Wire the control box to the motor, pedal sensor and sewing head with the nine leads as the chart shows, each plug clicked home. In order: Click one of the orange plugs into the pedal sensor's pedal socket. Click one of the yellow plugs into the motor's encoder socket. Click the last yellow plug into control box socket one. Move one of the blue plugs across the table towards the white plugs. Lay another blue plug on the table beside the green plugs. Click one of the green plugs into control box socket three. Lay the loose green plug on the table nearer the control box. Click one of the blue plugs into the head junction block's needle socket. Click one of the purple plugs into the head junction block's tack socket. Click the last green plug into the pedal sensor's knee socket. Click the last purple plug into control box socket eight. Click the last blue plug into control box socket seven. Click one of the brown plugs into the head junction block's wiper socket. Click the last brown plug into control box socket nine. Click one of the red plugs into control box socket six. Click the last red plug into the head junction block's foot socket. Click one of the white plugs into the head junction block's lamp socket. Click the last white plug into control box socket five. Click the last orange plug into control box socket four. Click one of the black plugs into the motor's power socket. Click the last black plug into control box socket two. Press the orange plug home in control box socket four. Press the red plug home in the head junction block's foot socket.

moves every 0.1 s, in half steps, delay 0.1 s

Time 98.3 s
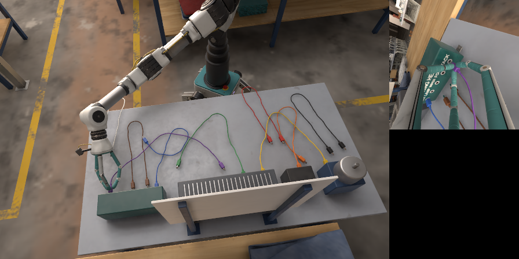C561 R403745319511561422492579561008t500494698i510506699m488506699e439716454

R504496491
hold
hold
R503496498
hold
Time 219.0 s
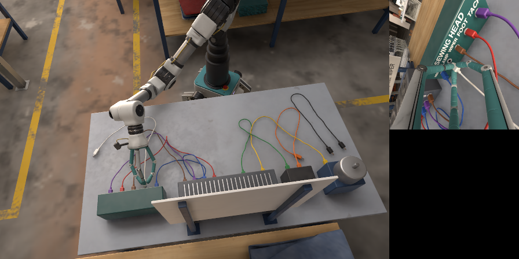C561 R438745323509562422492579561008t500494698i511506699m489506698e452741458

R502496487
hold
hold
R501498497t500505498
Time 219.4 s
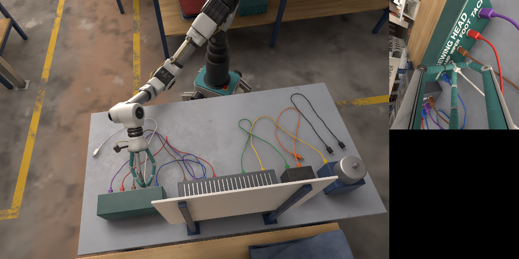C561 R439745321509563423492578562008t500494697i511507699m489507698e452739456

hold
Rt500504499
Rm527492488
R501496497t500507498i465488483m534488484
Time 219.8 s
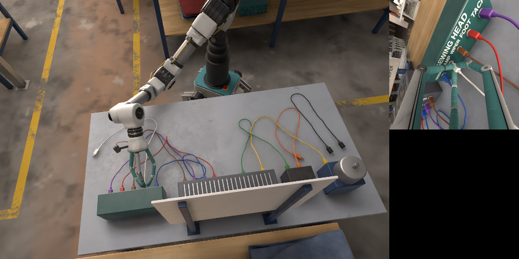C561 R439745321509563423492578562008t500495697i511507699m489508698e452739456

R503496489t500512495i460485478m539485479
R503496482t500513495i459484477m541484478
R501496478t500512495
R501496481i461486480m538486481
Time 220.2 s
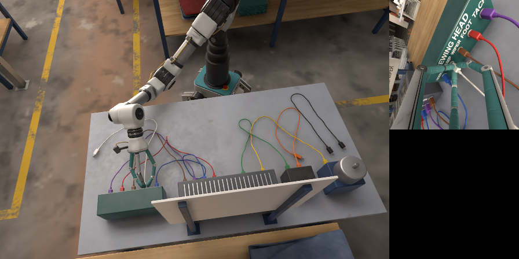C561 R439745320509563423492578562007t500496697i510507698m489508698e452738455

R502496483t500510497
R505496485t500509497
R506498487t500507498
R508500490i460485479
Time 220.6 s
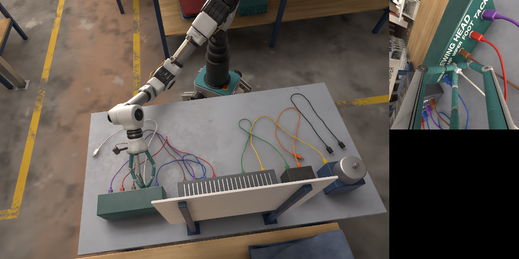C561 R439744319509563423492578563007t500498696i510509698m489509698e452737453

R505498492
R502500492m539484480e510502489
hold
hold
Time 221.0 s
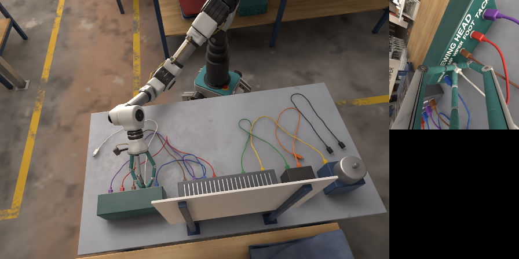C561 R439744318509563423492578563008t500497696i510509698m489509698e453737453

Rt500507498
Rt500506498i460485479m539485480
hold
R501498495t500505498i461486480m538486481
R501498502t500503499i464488482m536487483
R499498510t500502499i474490488m526490489
R500498512t500501500i490497497m510497497
